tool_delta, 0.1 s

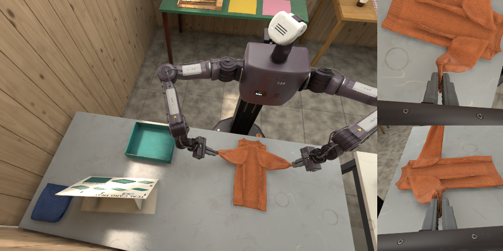R 108 1074 404, 82 56 -11, -13 0 -99, 6. L 518 1045 326, -35 94 1, -4 -2 100, 6. Base. Camera 1231, -2 88 47, 100 3 0

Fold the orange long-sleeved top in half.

R500500500500500500498 L536504489503495489499 B500500500
